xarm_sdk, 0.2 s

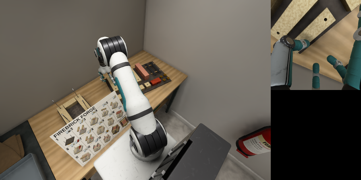R 671 -202 134, -1 0 -100, 37 93 0, 58, tips 0 -36 146, 112 -36 129, 22 30 146, -21 30 146, -113 -36 129. Base. Camera -4 133 900, 43 -43 -80, -70 -71 0
arm.set_servo_cartesian([671.2, -201.5, 134.1, -179.9, -0.3, 158.4])
arm.set_gripper_position(309)
arm.move_thumb(0.0, -36.5, 146.2)
arm.move_index(112.4, -36.5, 129.2)
arm.move_middle(21.5, 30.1, 146.2)
arm.move_ring(-21.3, 30.0, 146.4)
arm.move_little(-112.8, -36.2, 128.8)
base.move(0.0, 0.0, 0.0)

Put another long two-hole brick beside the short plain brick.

arm.set_servo_cartesian([666.8, -228.3, 94.5, -179.9, -0.2, 163.5])
arm.move_thumb(0.0, -36.6, 146.2)
arm.move_index(112.4, -36.4, 129.7)
arm.move_middle(21.3, 30.1, 146.1)
arm.move_little(-112.2, -36.1, 129.6)
base.move(-0.2, 0.1, 0.0)
